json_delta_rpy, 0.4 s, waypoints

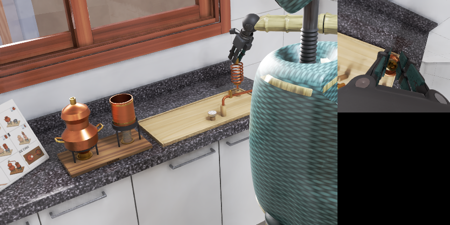R 742 -689 1149, 50 -13 -86, -25 -97 0, 23. Base. Camera -417 1027 1896, 62 -64 -45, -74 -66 -9

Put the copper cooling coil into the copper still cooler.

{"arm": {"position": {"x": 29.7, "y": 127.8, "z": 77.4}, "grip": 0.13}}
